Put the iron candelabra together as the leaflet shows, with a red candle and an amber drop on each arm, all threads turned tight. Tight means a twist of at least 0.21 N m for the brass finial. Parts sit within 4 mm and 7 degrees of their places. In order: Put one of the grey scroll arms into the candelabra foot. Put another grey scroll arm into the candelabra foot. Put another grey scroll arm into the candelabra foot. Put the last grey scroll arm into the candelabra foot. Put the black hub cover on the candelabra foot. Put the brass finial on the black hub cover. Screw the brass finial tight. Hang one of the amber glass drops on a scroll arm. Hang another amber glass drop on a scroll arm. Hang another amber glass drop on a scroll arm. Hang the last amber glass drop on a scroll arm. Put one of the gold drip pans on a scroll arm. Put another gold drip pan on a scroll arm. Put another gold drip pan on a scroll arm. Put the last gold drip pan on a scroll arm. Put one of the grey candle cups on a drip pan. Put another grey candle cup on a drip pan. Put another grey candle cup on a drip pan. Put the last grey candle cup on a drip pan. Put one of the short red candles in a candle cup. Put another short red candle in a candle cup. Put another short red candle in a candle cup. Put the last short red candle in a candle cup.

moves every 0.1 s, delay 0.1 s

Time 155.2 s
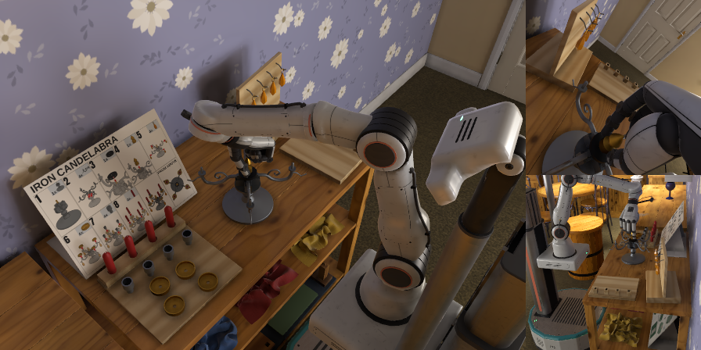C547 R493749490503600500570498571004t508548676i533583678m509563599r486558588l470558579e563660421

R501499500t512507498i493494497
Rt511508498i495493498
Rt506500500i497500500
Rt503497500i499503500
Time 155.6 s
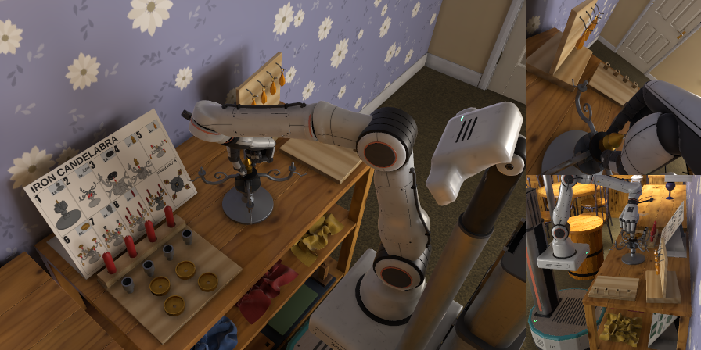C547 R493749490503600500570498571009t517544676i524587678m509563599r486558588l470558579e563660421

Rt502496500i500504500
Rt498497500i502503500
Rt491500500i509500500
Rt484505500i514495500
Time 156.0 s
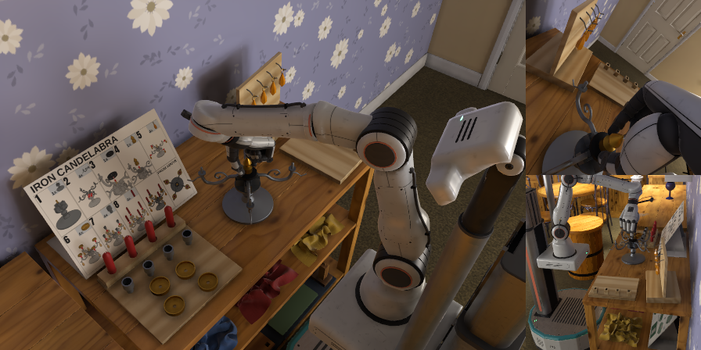C547 R493749490503600500570498571015t521540676i523591678m509563599r486558588l470558579e563660421

Rt484509500i515492500
Rt491509500i509492500
Rt499509500i501492499
Rt506509499i496491498
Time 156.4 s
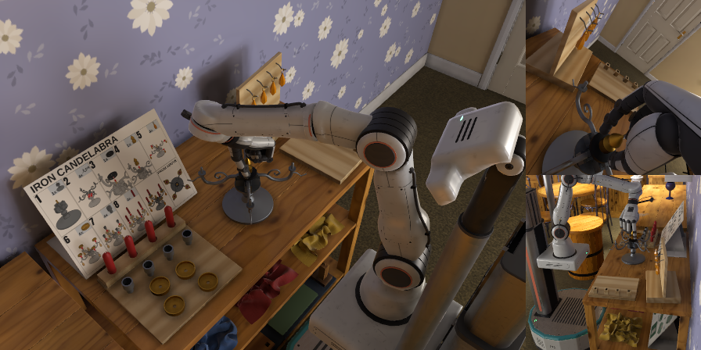C547 R493749490503600500570498571006t503546677i539585678m509563599r486558588l470558579e563660421

Rt508509499i495491498
Rt508505500i496495499
Rt508504499i495495498
Rt509504499i494496498
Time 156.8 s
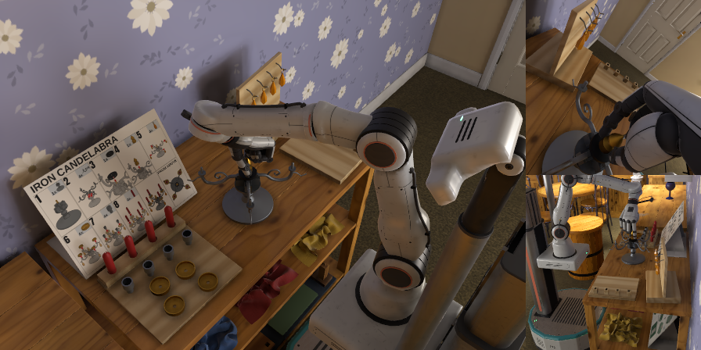C547 R493749490503600500570498571000t504552677i538580678m509563599r486558588l470558579e563660421

Rt510504498i494496497
Rt511504498i493496497
Rt512505498i493495497
Rt512506498i494494498
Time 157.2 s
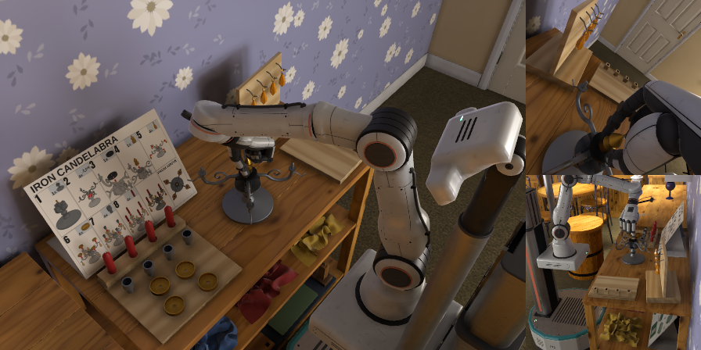C547 R493749490503600500570498571005t510547676i531584678m509563599r486558588l470558579e563660421

Rt510508498i495493498
Rt509508498i497493498
Rt504498500i498502500
Rt502495500i499505500
